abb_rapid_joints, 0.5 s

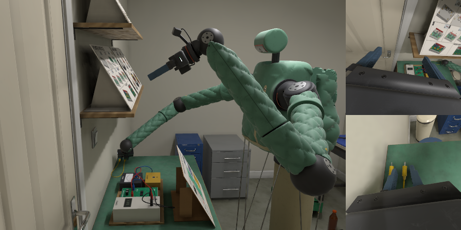R joints 60 54 -89 73 37 -83 -56, 801 -683 25, 1 -71 -71, -100 -2 0, 33. L joints 60 53 -19 119 -112 83 23, 767 337 723, 78 -37 -50, -40 -91 4, 110. Torso joints 848. Base. Camera 958 1260 793, -26 -94 -22, -97 26 0
T_ROB_R: MoveAbsJ [59.6,54.1,-89.5,72.6,37.2,-83.0,-56.1], vmax, fine, tool0;
T_ROB_R: g_MoveTo 33.2;
T_ROB_L: MoveAbsJ [59.7,53.4,-19.2,118.5,-111.6,82.7,22.9], vmax, fine, tool0;
T_ROB_L: g_MoveTo 110.0;
Set_torso [847.6];
Set_base [0.0,0.0,0.0];

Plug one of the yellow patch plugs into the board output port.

T_ROB_R: MoveAbsJ [59.0,53.6,-89.5,71.6,37.0,-82.1,-56.1], vmax, fine, tool0;
T_ROB_R: g_MoveTo 0.3;
